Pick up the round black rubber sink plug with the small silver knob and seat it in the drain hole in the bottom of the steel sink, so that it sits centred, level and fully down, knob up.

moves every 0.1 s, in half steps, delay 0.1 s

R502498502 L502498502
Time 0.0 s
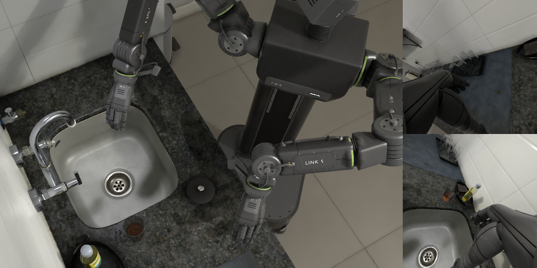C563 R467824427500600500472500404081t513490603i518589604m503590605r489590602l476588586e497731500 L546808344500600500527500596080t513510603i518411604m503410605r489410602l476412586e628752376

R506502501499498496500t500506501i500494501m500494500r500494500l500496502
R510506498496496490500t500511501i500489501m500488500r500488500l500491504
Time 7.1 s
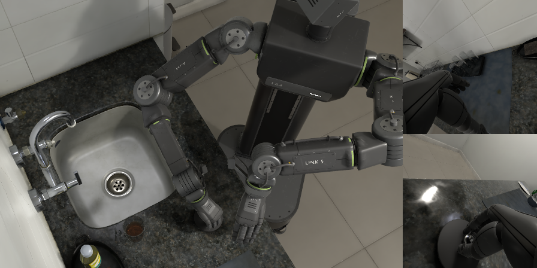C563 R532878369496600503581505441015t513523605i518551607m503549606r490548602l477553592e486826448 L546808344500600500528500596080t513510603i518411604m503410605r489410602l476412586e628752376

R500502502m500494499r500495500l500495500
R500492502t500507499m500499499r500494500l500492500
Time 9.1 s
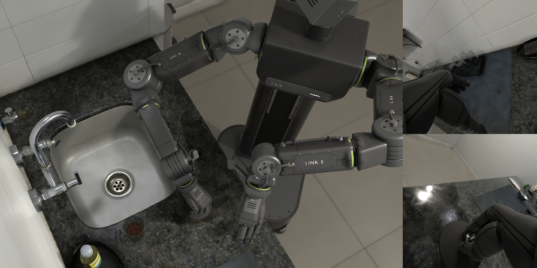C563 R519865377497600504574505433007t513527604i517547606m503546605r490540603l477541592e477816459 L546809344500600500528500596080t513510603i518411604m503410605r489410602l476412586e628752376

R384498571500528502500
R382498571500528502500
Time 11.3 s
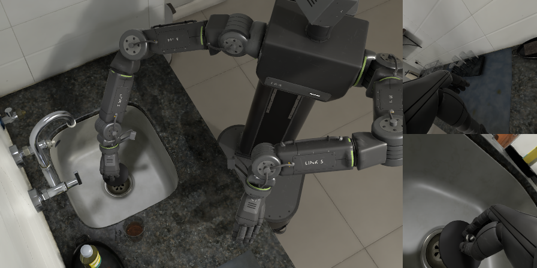C563 R454912416501600508501508400007t512526604i517547606m503546605r490540603l477541592e475814481 L546809344500600500528500596080t513510603i518411604m503410605r489410602l476412586e628752376

hold
hold
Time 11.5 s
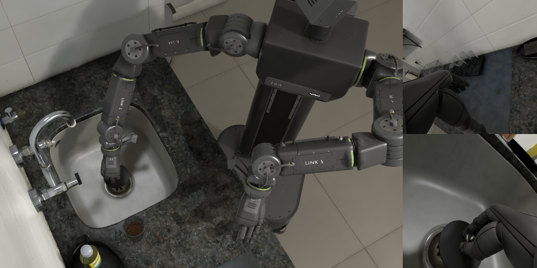C563 R454915416501600508499508400007t512526604i517547606m503546605r490540603l477541592e476815481 L546809344500600500528500596080t513510603i518411604m503410605r489410602l476412586e628752376

R504500501
hold
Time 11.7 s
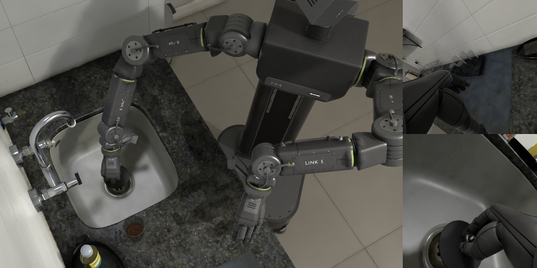C563 R454915415500600508499508400007t512526604i517547606m503546605r490540603l477541592e476816480 L546809344500600500528500596080t513510603i518411604m503410605r489410602l476412586e628752376

hold
R502512502498500500500
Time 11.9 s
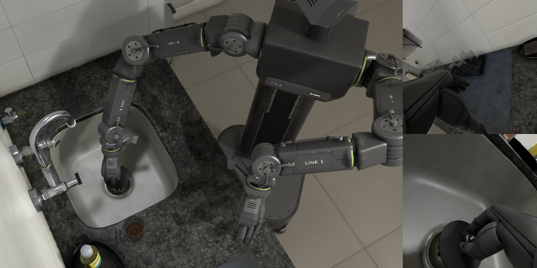C563 R454915416500600508499508400007t512526604i517547606m503546605r490540603l477541592e476816480 L546809344500600500528500596080t513510603i518411604m503410605r489410602l476412586e628752376

R502528502493500497500
R501546504491500495500
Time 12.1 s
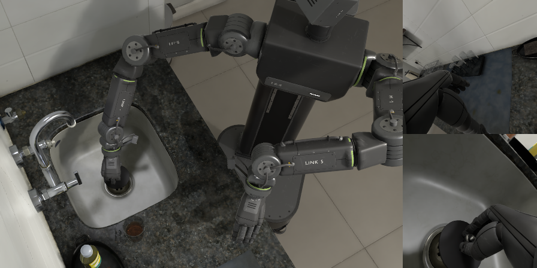C563 R454917415501600507499507400007t512526604i517547606m503546605r490540603l477541592e477818480 L546809344500600500528500596080t513510603i518411604m503410605r489410602l476412586e628752376

R501556504489500496500
R501560506491502495500
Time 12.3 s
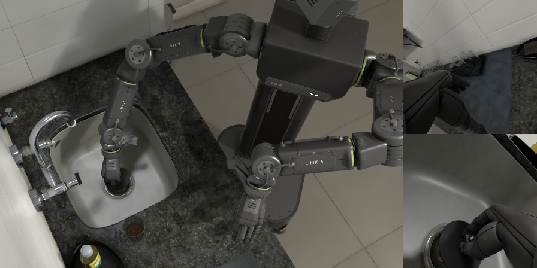C563 R454920415502600505499505400007t512526604i517547606m503546605r490540603l477541592e479821480 L546809344500600500528500596080t513510603i518411604m503410605r489410602l476412586e628752376

R503558506493502497500
R503550504
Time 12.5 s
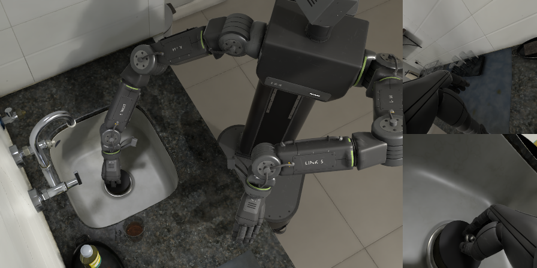C563 R454927416504600502499502400007t512526604i517547606m503546605r490540603l477541592e484830478 L546809344500600500528500596080t513510603i518411604m503410605r489410602l476412586e628752376

R505542503
R504530501
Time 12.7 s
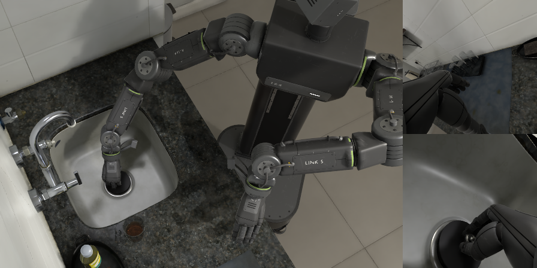C563 R454930416504600501499501400007t512526604i517547606m503546605r490540603l477541592e486832476 L546809344500600500528500596080t513510603i518411604m503410605r489410602l476412586e628752376

R504518501
R502508502
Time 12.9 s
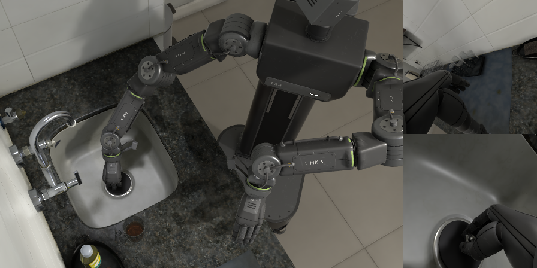C563 R454933416504600501498501400008t512525604i517546606m503545605r490540603l477541592e489836473 L546809344500600500528500596080t513510603i518411604m503410605r489410602l476412586e628752376

R502504502
hold
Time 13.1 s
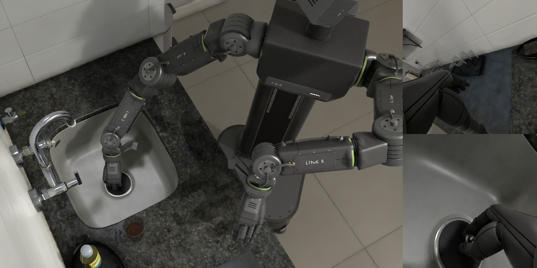C563 R454933416504600501498501400008t512525604i517546606m503545605r490540603l477541592e489836473 L547808344500600500528500596080t513510603i518411604m503410605r489410602l476412586e628752376

R502504502
hold
hold
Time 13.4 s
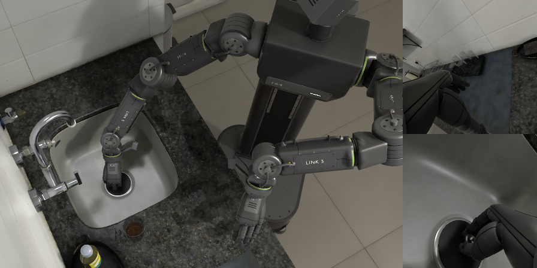C563 R454933416504600501498501400008t513525605i517546606m503545605r490540603l477541592e489836472 L546808344500600500528500596080t513510603i518411604m503410605r489410602l476412586e628752376

R503502504t501508498i500494498m500499499
R503498504t499500500i500499500m500499500
Rt500499500i500501500m500501500r500501500l500501500
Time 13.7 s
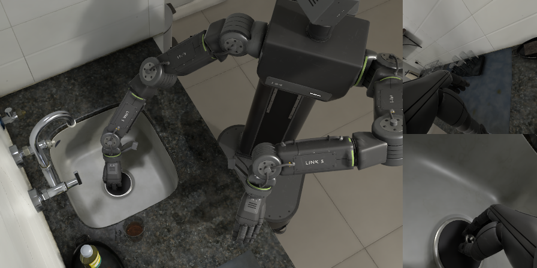C563 R454933416504600501498501400009t513524605i518546606m503546605r490540603l477541592e489836472 L546809344500600500528500596080t513510603i518411604m503410605r489410602l476412586e628752376

Rt500499500i500502500m500502500r500502500l500502500
R503498504t500499500i500503500m500503500r500503500l500503500
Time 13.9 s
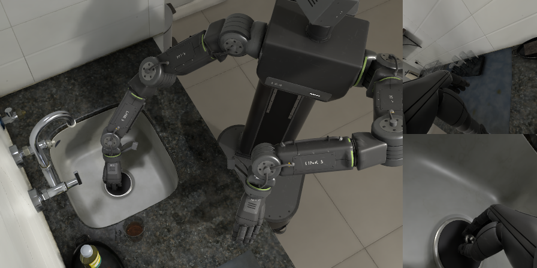C563 R454933416504600501498501400011t512523605i518547606m503547605r490541603l477542592e489836473 L546809344500600500527500596080t513510603i518411604m503410605r489410602l476412586e628752376

Rt500498500i500504500m500503500r500504500l500504500
Rt500493500i500511499m500511500r500514501l500511500
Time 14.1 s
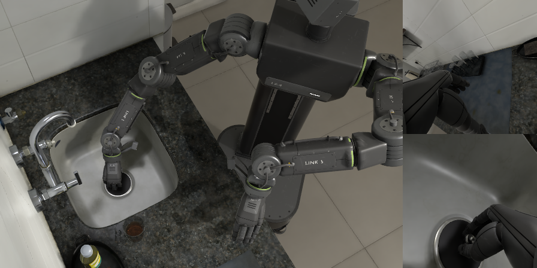C563 R454933416504600501498501400013t512522605i518548606m503548605r490542602l477543592e489836473 L546809344500600500527500596080t513510603i518411604m503410605r489410602l476412586e628752376

R502496502t500489500i500518499m500512500r500521500l500521500
Rt500486500i499523498m500516500r500524500l499521501
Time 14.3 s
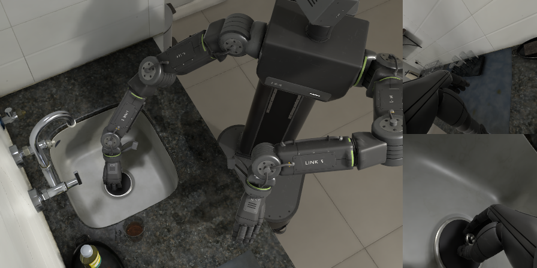C563 R454933416504600501498501400027t512517605i518557605m503556605r489554603l476554592e489836473 L546809344500600500528500596080t513510603i518411604m503410605r489410602l476412586e628752376

Rt500487500i500518499m500518500r500516499l499518500
Rt500493500i500508500m500512500r500510499l501510499
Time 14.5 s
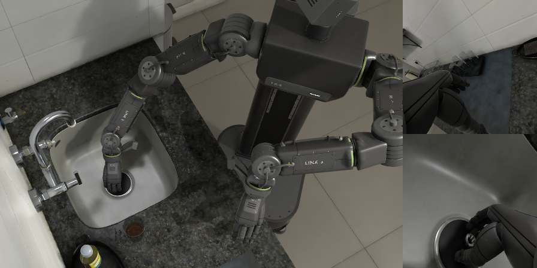C563 R454933416504600501498501400048t512508605i517571604m503566605r489568603l476567593e488835473 L546809344500600500528500596080t513510603i518411604m503410605r489410602l476412586e628752376

R502494502t500499500l502506499
R502492502i500499501m500501500l501504499
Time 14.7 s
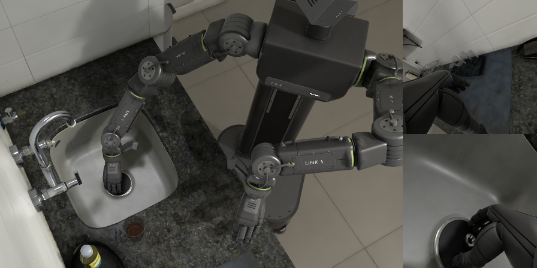C563 R454932416504600501498501400055t512506605i517573605m503572605r489571602l477572592e488835473 L546809344500600500528500596080t513510603i518411604m503410605r489410602l476412586e628752376

R502488502r500501500
R502482502
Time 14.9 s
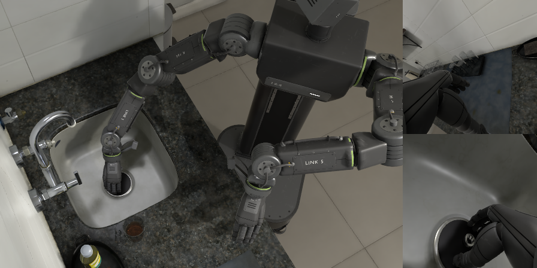C563 R454932416504600501498501400053t512507605i517573605m503572605r489572602l477574592e488835474 L546809344500600500528500596080t513510603i518411604m503410605r489410602l476412586e628752376

R502472502
R502452502
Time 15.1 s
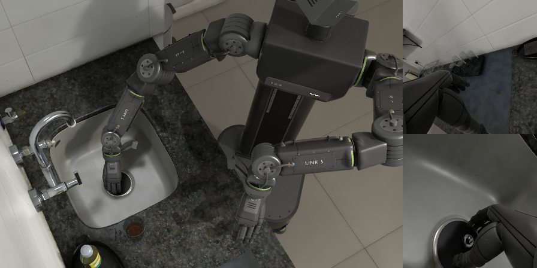C563 R454930416504600501498501400053t512507605i517572606m503572605r489572602l477574591e487833476 L546809344500600500528500596080t513510603i518411604m503410605r489410602l476412586e628752376

R502432502
R502410500
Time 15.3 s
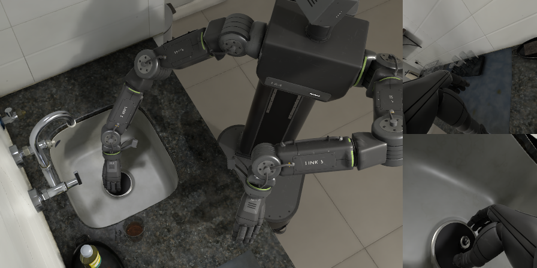C563 R453926416503600501498501400053t512507605i517572606m503572605r489572602l477574591e484829479 L546809344500600500528500596080t513510603i518411604m503410605r489410602l476412586e628752376

R504394501
R504390501
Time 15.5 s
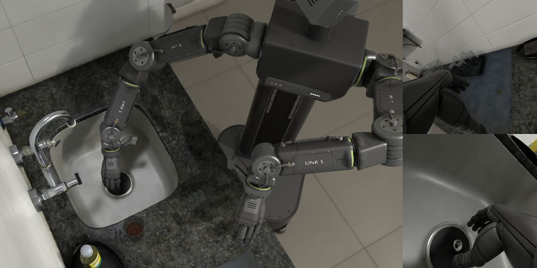C563 R453920416503600501498501400053t512507605i517572606m503572605r489572602l477574591e481825481 L546809344500600500528500596080t513510603i518411604m503410605r489410602l476412586e628752376

R506394501
R504410501
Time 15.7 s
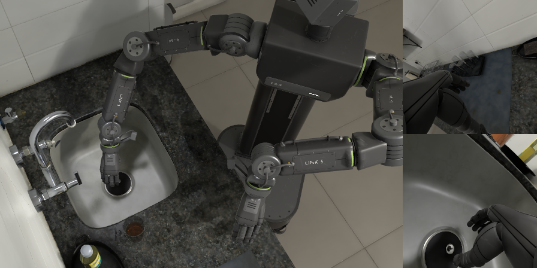C563 R454909416503600501498501400053t512507605i517572606m503572605r489572602l477574591e475812485 L546809344500600500528500596080t513510603i518411604m503410605r489410602l476412586e628752376

R504430501
R502456502
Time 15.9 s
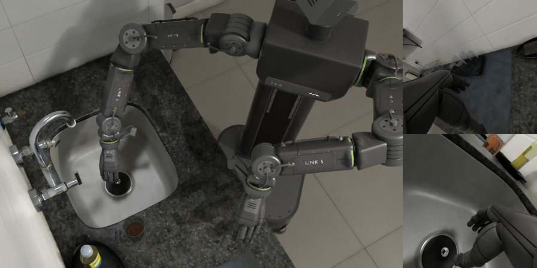C563 R454904416503600501498501400053t512507605i517572606m503572605r489572602l477574591e474809486 L546809344500600500528500596080t513510603i518411604m503410605r489410602l476412586e628752376

R502476500
hold
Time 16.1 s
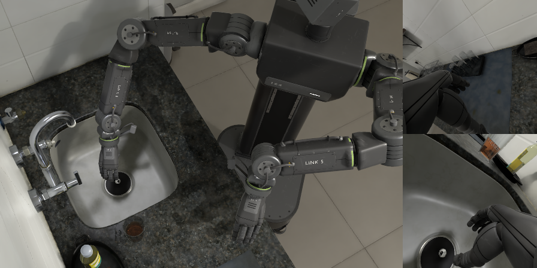C563 R454901416504600501498501400053t512507605i517572606m503572605r489572602l477574591e473804486 L546809344500600500528500596080t513510603i518411604m503410605r489410602l476412586e628752376

hold
hold
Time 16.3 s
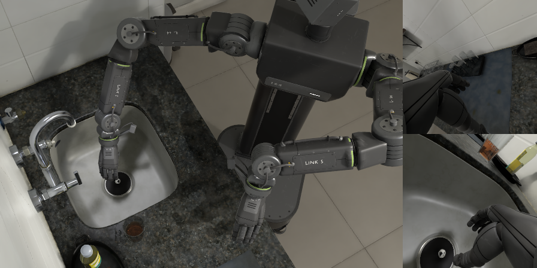C563 R454900416504600501498501400053t512507605i517572606m503572605r489572602l477574591e473804486 L546809344500600500528500596080t513510603i518411604m503410605r489410602l476412586e628752376

hold
hold
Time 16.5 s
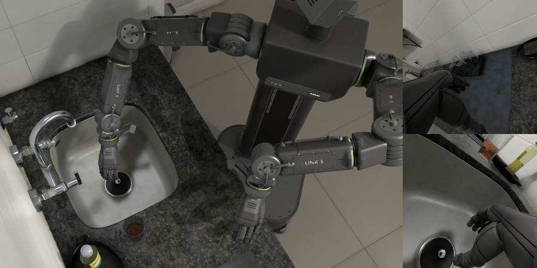C563 R454900416504600501498501400053t512507605i517572606m503572605r489572602l477574591e473804486 L546809344500600500528500596080t513510603i518411604m503410605r489410602l476412586e628752376

hold
hold
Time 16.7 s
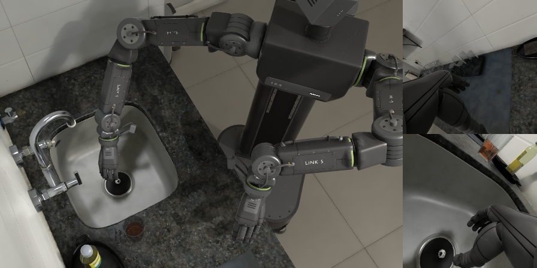C563 R454900416504600501498501400053t512507605i517572606m503572605r489572602l477574591e473804486 L546809344500600500528500596080t513510603i518411604m503410605r489410602l476412586e628752376

hold
hold
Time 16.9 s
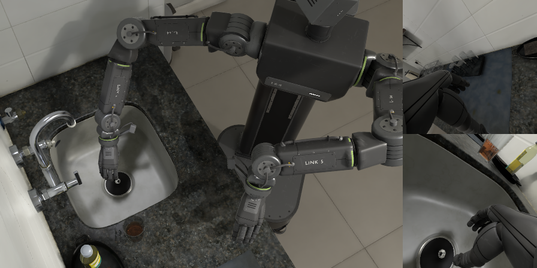C563 R454900416504600501498501400053t512507605i517572606m503572605r489572602l477574591e473804486 L546809344500600500528500596080t513510603i518411604m503410605r489410602l476412586e628752376

done
